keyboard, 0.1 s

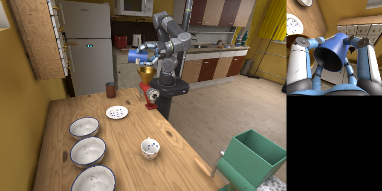R -7 188 770, -94 34 -9, -29 -59 75, 69, tips 0 -44 146, 41 0 146, 0 41 146, -41 0 146. Camera 532, 2 49 87, 100 -5 0

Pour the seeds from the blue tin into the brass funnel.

> d1 s1 j1 x15 index 1 1 0
